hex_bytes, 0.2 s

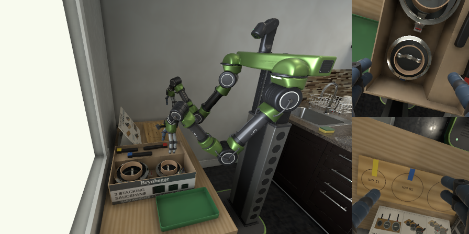R -34 489 1378, 0 100 0, 60 0 -80, 90, tips 0 -54 145, 12 53 147, -12 53 147. L -31 501 759, -12 99 -6, -42 0 91, 114, tips 0 66 146, 12 -65 146, -12 -65 146. Base. Camera 768, 1 40 92, 100 -3 0

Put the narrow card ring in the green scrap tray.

7FF8068ED80080080048F8008008008008008008008008007E68018DF80080080018E800800800800800800800800800800800800
